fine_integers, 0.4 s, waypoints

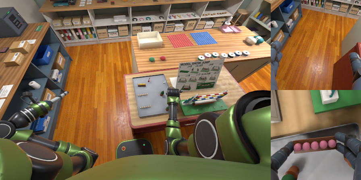R 458 -412 59, -7 -34 -94, -99 12 3, 75, tips 0 -48 146, 12 44 147, -12 44 147. L 419 400 408, 81 14 -58, 17 -98 0, 126, tips 0 75 145, 12 -74 147, -12 -74 147. Base. Camera 99 -10 904, 51 -8 -86, -16 -99 0
45821,-41218,5926,18901,-21227,3060,7532,0,-4818,14572,1152,4408,14670,-1151,4440,14653,41934,39977,40824,-27093,-2395,-14059,12610,0,7516,14544,1152,-7405,14655,-1151,-7406,14654,0,0,0

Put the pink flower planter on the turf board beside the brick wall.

46833,-45779,14743,23076,-15875,5265,6057,0,-3785,14562,1152,3443,14643,-1152,3580,14635,41942,39989,40820,-27092,-2394,-14058,12610,0,7519,14542,1151,-7410,14652,-1152,-7410,14652,0,1,1
